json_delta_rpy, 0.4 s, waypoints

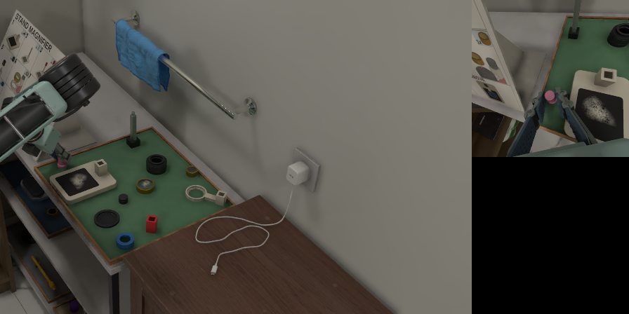R 505 329 788, 52 23 -83, 41 -91 0, 25. Base. Camera -187 -983 1933, 58 54 -61, 73 -68 9

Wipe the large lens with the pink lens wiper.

{"arm": {"position": {"x": 0.0, "y": 0.2, "z": -7.9}, "rotation": {"roll": 0.1, "pitch": -0.1, "yaw": 0.0}}}
